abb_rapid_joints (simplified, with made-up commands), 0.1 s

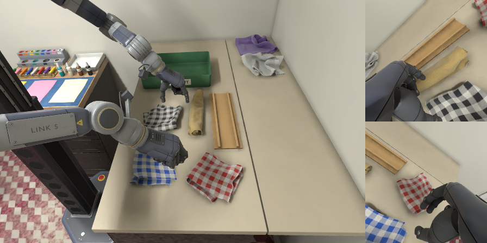R joints 65 75 -114 96 45 -38 53, 512 -251 127, -1 10 -99, 100 6 -1, 32, tips 15 23 125, 24 70 126, 6 70 125, -10 41 66, -22 40 59. L joints 32 42 -86 89 13 -72 58, 508 62 87, -5 0 -100, -100 2 5, 52, tips 15 -2 125, 15 -96 126, 6 -43 75, -10 -40 66, -22 -39 59. Torso joints 807. Base. Camera 602 -631 641, -8 71 -70, 100 4 -7
T_ROB_R: MoveAbsJ [64.7,75.4,-113.6,96.3,45.4,-37.9,53.1], v10, fine, tool0;
T_ROB_R: g_MoveTo 32.3;
T_ROB_R: Set_thumb [15.0,22.8,124.8];
T_ROB_R: Set_index [24.0,69.9,125.6];
T_ROB_R: Set_middle [6.0,70.4,125.4];
T_ROB_R: Set_ring [-9.7,40.6,65.5];
T_ROB_R: Set_little [-21.5,39.6,59.0];
T_ROB_L: MoveAbsJ [31.7,41.6,-86.1,88.6,12.9,-71.9,57.9], v10, fine, tool0;
T_ROB_L: g_MoveTo 52.4;
T_ROB_L: Set_thumb [15.2,-2.2,124.9];
T_ROB_L: Set_index [15.2,-95.8,125.7];
T_ROB_L: Set_middle [5.8,-43.3,74.6];
T_ROB_L: Set_ring [-10.0,-40.0,65.7];
T_ROB_L: Set_little [-21.5,-38.9,59.4];
Set_torso [807.0];
Set_base [0.0,0.0,0.0];

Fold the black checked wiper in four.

T_ROB_R: g_MoveTo 32.1;
T_ROB_R: Set_thumb [15.4,22.1,124.1];
T_ROB_R: Set_index [24.0,69.8,125.6];
T_ROB_R: Set_middle [6.0,70.9,125.6];
T_ROB_R: Set_ring [-9.7,40.6,65.7];
T_ROB_R: Set_little [-21.4,39.6,59.0];
T_ROB_L: MoveAbsJ [33.8,40.9,-87.4,90.0,12.5,-71.3,56.9], v100, fine, tool0;
T_ROB_L: g_MoveTo 40.0;
T_ROB_L: Set_thumb [15.2,-11.8,124.9];
T_ROB_L: Set_index [15.3,-84.8,125.6];
T_ROB_L: Set_middle [6.3,-44.0,75.4];
T_ROB_L: Set_little [-21.3,-39.2,59.5];
